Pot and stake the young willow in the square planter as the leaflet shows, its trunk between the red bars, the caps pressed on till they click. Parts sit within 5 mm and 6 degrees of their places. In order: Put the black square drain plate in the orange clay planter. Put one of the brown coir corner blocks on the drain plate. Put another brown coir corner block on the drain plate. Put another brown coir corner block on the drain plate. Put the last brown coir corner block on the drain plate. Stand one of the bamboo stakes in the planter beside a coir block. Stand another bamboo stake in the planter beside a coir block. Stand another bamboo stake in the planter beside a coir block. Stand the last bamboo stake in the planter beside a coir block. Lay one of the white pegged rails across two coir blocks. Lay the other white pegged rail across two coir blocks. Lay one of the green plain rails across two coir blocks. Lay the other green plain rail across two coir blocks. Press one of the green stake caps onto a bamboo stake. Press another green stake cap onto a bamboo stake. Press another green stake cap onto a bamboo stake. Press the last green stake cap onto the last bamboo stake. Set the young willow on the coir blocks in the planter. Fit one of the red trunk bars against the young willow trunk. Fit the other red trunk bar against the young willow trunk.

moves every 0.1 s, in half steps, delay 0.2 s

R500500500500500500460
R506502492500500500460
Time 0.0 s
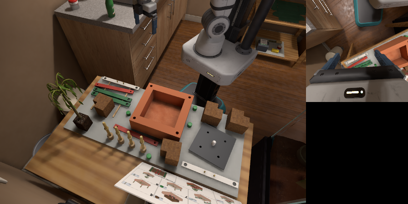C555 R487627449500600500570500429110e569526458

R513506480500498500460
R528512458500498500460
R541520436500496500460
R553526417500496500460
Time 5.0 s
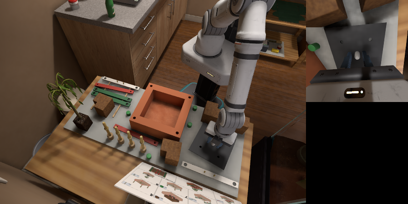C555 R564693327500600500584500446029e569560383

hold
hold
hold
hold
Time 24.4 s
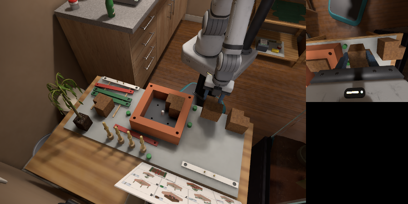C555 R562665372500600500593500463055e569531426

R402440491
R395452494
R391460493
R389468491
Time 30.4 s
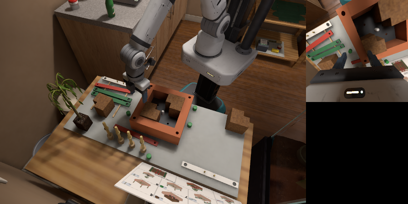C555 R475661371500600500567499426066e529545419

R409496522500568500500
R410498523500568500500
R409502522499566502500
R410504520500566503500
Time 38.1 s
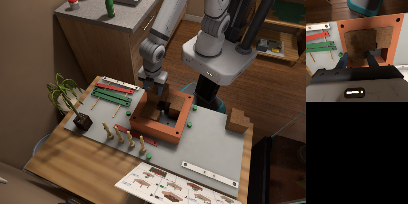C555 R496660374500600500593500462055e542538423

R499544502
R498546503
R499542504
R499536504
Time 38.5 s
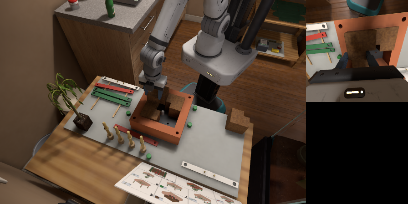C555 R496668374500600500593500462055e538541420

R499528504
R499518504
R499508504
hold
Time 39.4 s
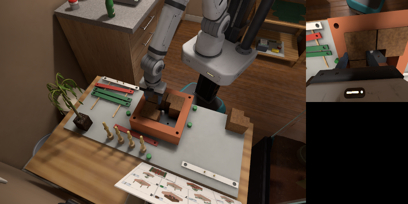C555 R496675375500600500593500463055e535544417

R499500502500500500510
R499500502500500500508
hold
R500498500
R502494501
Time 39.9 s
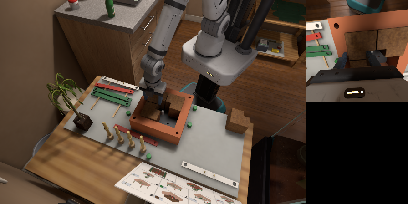C555 R496676375500600499593500463064e535544417

R500484503
R503470502502500501503
R514452498
R537446496500500500500
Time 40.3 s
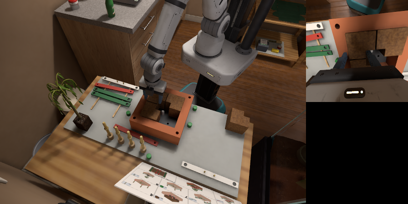C555 R496672375500600500593500463064e536542418

R569454491
R594468488
R606478485
R608486486
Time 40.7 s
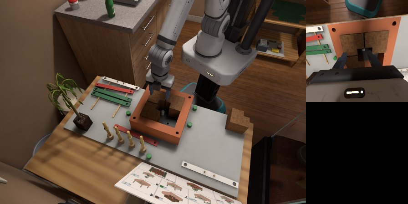C555 R509663373500600500593500463066e547536423

R608490486
R608494486
R610496487
R611496486
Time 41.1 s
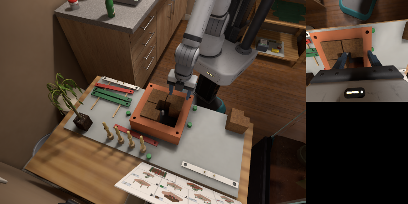C555 R531661370499600500593501463066e558533425

R609498485
R609500485
R609502485
R611502486
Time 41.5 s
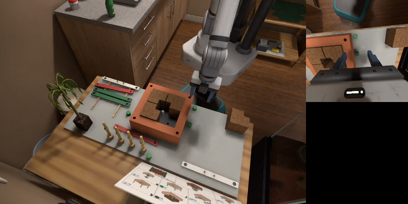C555 R554660367499600500593501463066e567531426

R611506486
R609508485
R608514483
R599518484
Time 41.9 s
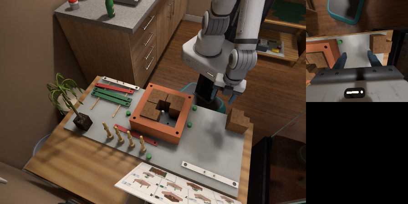C555 R576661364499600500593501463066e575532424

R583524489
R560528492
R535526495
R515520497
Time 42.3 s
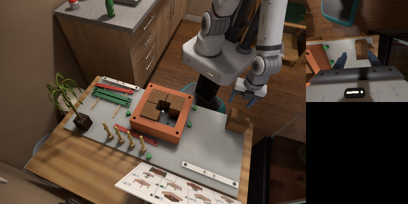C555 R594666361499600500593501463066e582535418

R504510498
hold
hold
hold
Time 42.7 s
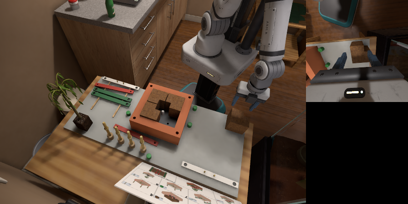C555 R596669361500600500593500463066e584536416

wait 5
R500510500
R499522502
R499536502
R500544500
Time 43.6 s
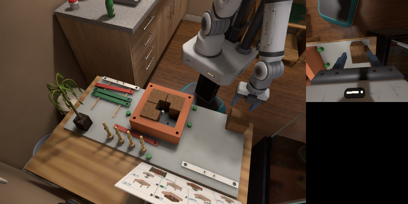C555 R596671361500600500593500463066e584537414

R500542500
R500534500
R499524502
R500518500
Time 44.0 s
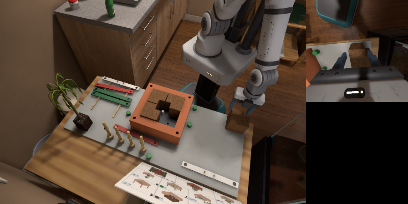C555 R595680361500600500593500463066e585541407

hold
R500502500
hold
R500500500500498500460
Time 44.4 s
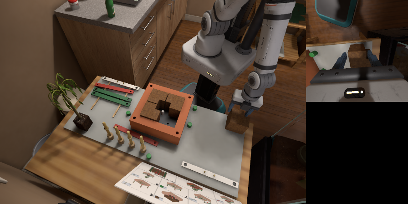C555 R595681361500600500593500463066e586542405

R500500500500498500460
R500500500500500500460
R500500500500500500460
R500500500500500500490
R500500500500500500490
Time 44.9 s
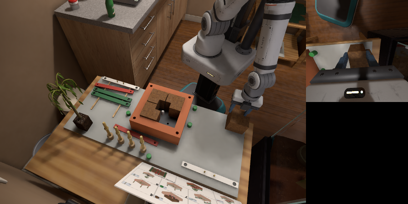C555 R595681361500600500593500464055e586542405

R500500500500500500490
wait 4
R499486502
R494470501500498500500
R477448497498488499500
R454432494500476500500
R431430491500466500500
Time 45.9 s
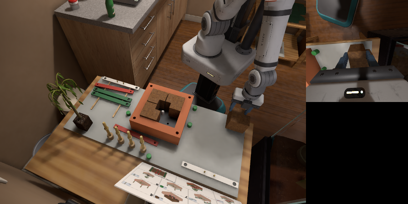C555 R594676361500600500594500467055e584539410

R413440490499458502500
R403452487499452502500
R398458488499448502500
R398464488502448501500
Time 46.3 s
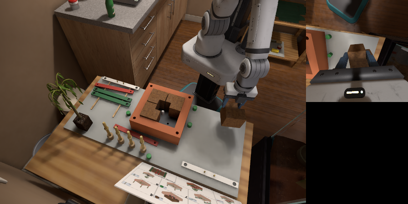C555 R577663359501600499600499495055e575534419

R395468488502446501500
R393472487499446502500
R393474487499446502500
R393476487499446502500
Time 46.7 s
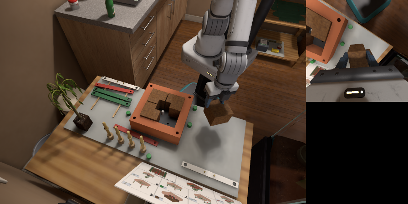C555 R555656357501600500594499533055e567533422

R393480487499446502500
R392482485499446502500
R390484487499446502500
R393488487502446501500
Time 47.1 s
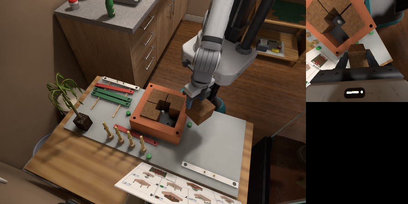C555 R533652354501600500575500566055e559534421

R398494488502448501500
R412504489499454502500
R431514491499464502500
R458518495499478502500
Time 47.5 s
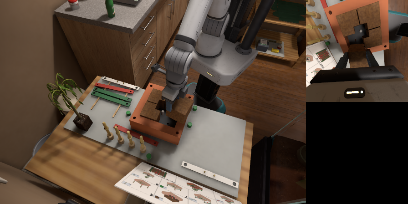C555 R512651352501600501546499589055e550538417

R480518497500490500500
R494510501
hold
hold
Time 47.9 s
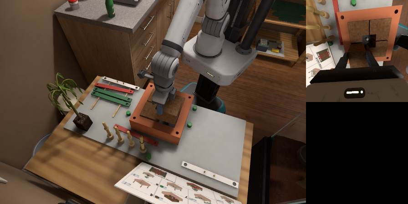C555 R506654351500600500537500593055e546541414

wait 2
R500506500
R499512502497500500500
R499516502
R500514503
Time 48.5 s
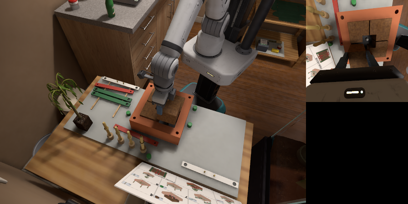C555 R506655351500600500537500593055e546541414

R502514501
R500514500
R500514500
R500516500
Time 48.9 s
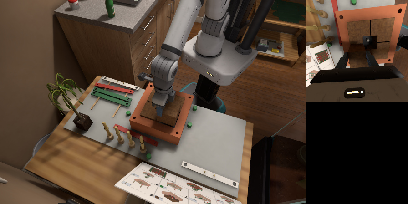C555 R506659352500600499537501593055e545542413

R501526498
R501536498
R502542497
R502544497
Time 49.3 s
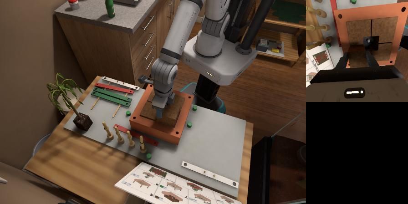C555 R506664351500600499537501593055e543544410

R502542497
R501536496
R500526497
R500518497
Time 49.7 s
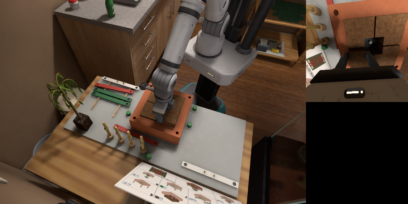C555 R506673351500600500537500593055e541548405

hold
hold
hold
R500500497500500500510
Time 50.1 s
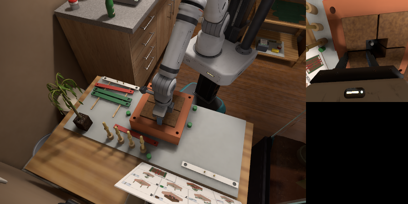C555 R506676351500600500537500593055e540549404

R500500497500500500508
hold
hold
R502492501
R502480501
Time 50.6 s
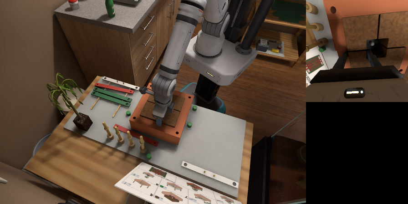C555 R506676351500600500537500593063e540549404

R498458496500500500466
R493432489
R481420475
R468420457
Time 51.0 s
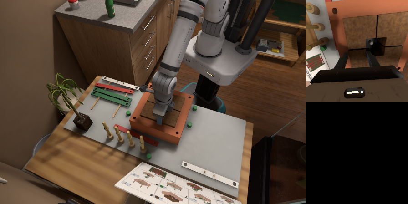C555 R506670350500600500537500593050e542546407

R456432440
R449446426
R444462422
R442474418
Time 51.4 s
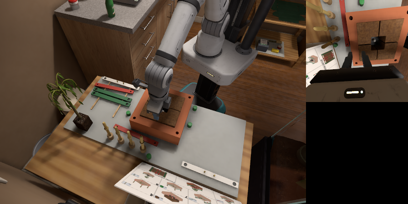C555 R499654340500600500537500593029e540548406

R448492428
R459512442
R471524462
R487524482
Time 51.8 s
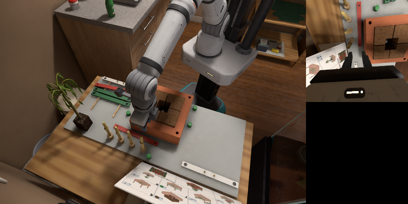C555 R488650325500600500537499593029e534559396

R497516495497500500500
R501506498
R500502500
hold
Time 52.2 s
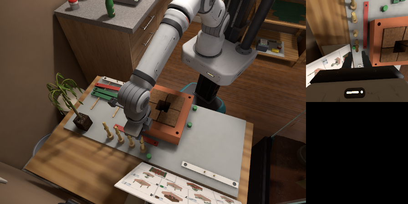C555 R485655321500600500537500593029e532562394

hold
hold
R502508501
R502520501
R500534500
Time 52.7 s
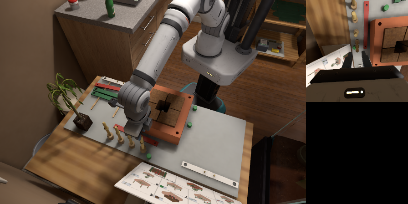C555 R485655321500600499537501593029e532562394

R500544500503500500500
R500542500
R501532498500500500500
R500522500
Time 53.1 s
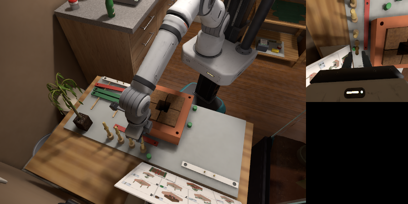C555 R485663321500600501537499593029e531566391

R502516501
R500510500
hold
hold
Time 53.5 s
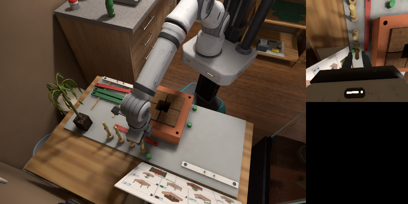C555 R485667321500600500537500593029e530567390

R499498502500500500471
hold
hold
hold
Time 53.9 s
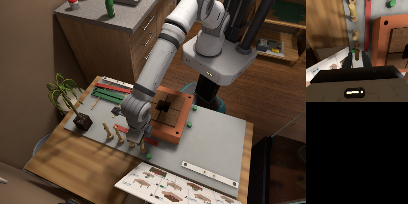C555 R485667321500600500537500593018e530567390

hold
hold
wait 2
R500486500
R500470500
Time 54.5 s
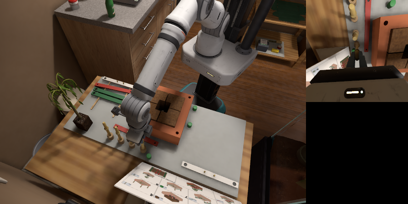C555 R485667321500600500537500593011e530567390

R502448501
R502434507
R504424527
R505420552
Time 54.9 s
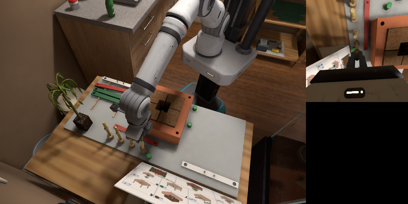C555 R485658322500600500537500593011e532563393

R506426576
R509440591
R510454600
R512460604
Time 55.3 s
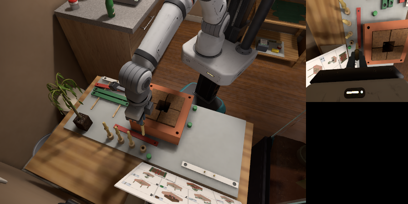C555 R486643336500600500537500593011e536550406

R511466606
R511472608
R510476610
R510480610
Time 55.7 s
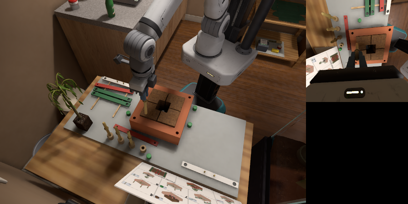C555 R489636357500600500537500593011e543538422

R511484608
R511490608
R511502608
R509514604
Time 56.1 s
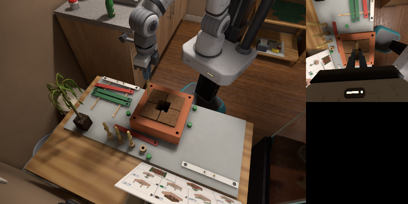C555 R492633380500600500537500593011e551531437

R507532582
R505542555
R502540527
R501528511
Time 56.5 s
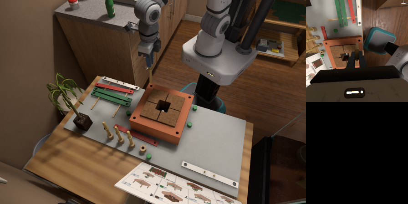C555 R494639397501600500537500593011e554528444

R500514503
hold
hold
hold
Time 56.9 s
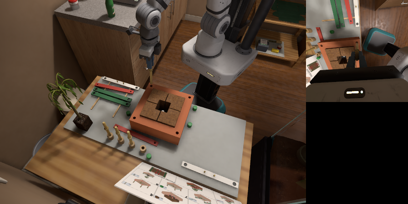C555 R494642399500600500537500593011e553529443

hold
R500508500
R500516500497500500500
R500520500
R499518502
R499518502
